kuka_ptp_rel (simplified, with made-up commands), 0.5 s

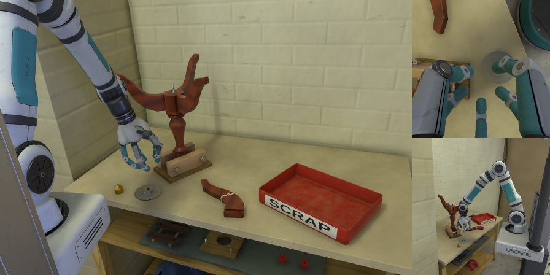R joints 0 19 124 -27 34 -62, 511 -65 115, 9 -25 -96, 12 96 -24, 49, tips 0 -31 146, 38 -12 147, 19 26 147, -20 28 147, -30 -10 147. Torso joints 613. Base. Camera -384 -452 626, 89 19 -42, 17 -98 -8

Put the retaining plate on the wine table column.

PTP_REL {A1 5.24, A2 5.10, A3 -2.23, A4 22.93, A5 -0.37, A6 -9.98}
GRIP(47.1)
SET_thumb({thumb_x 0.0, thumb_y -0.8, thumb_z 0.0})
SET_index({index_x -1.7, index_y 0.8, index_z -0.1})
SET_middle({middle_x 0.1, middle_y -0.4, middle_z -0.6})
SET_ring({ring_x 1.4, ring_y -1.5, ring_z -0.1})
SET_little({little_x -0.5, little_y 0.1, little_z -0.4})
